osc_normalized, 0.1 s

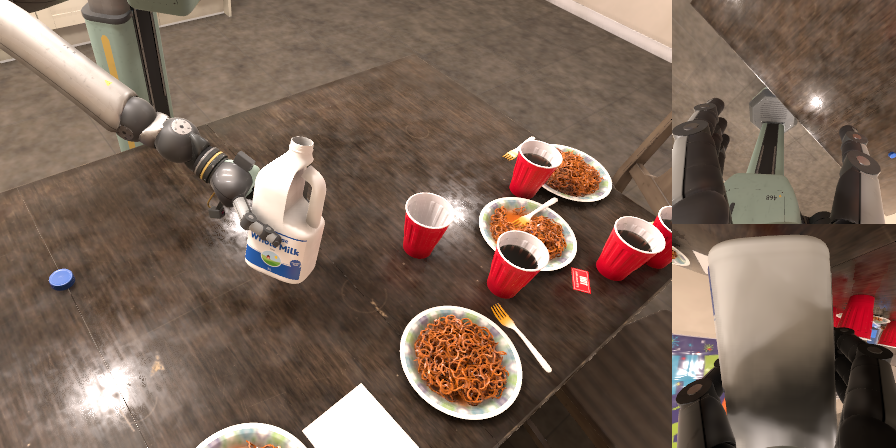R 470 -688 162, 88 -32 -34, 23 93 -28, 84, tips 0 -57 145, 23 45 147, 0 45 147, -23 46 147. L 481 -75 422, 0 0 -100, 0 -100 0, 126, tips 0 76 145, 23 -74 147, 0 -74 147, -23 -74 147. Camera 565 -1267 805, -1 68 -73, 99 13 10

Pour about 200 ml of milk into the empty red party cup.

[0.113, -0.017, 0.003, -0.104, 0.026, -0.024, -0.11, 0.000, 0.000, 0.000, 0.000, 0.000, 0.000, 0.000, 0.000, 0.000, 0.000, 0.000, 0.000, -0.003, 0.000, 0.001, 0.000, 0.000, 0.000, -1.00, 0.000, 0.000, 0.000, 0.000, 0.000, 0.000, 0.000, 0.000, 0.000, 0.000, 0.000, 0.000]
